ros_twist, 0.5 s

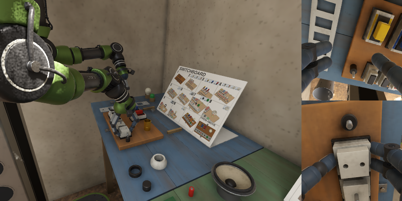R 284 -61 863, -4 0 -100, -100 8 4, 37, tips 0 -26 144, 12 28 146, -12 28 146. L 381 200 937, 0 0 -100, 11 -99 0, 51, tips 0 35 145, 12 -33 147, -12 -33 147. Base. Camera 73 -599 1226, 49 79 -36, 85 -52 3

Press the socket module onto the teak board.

right_twist: {linear: {x: 0.000, y: 0.000, z: -0.005}, angular: {x: 0.00, y: 0.00, z: 0.00}}
right_gripper: {position: 0.023}
right_thumb: {thumb_x: 0.000, thumb_y: 0.005, thumb_z: -0.004}
right_index: {index_x: 0.000, index_y: 0.005, index_z: 0.003}
right_middle: {middle_x: 0.000, middle_y: 0.005, middle_z: 0.003}
left_twist: {linear: {x: 0.000, y: 0.000, z: 0.000}, angular: {x: 0.00, y: 0.00, z: 0.00}}
left_gripper: {position: 0.067}
left_thumb: {thumb_x: 0.000, thumb_y: 0.024, thumb_z: 0.006}
left_index: {index_x: 0.000, index_y: -0.025, index_z: 0.006}
left_middle: {middle_x: 0.000, middle_y: -0.025, middle_z: 0.006}
cmd_vel: {linear: {x: 0.000, y: 0.000}, angular: {z: 0.000}}
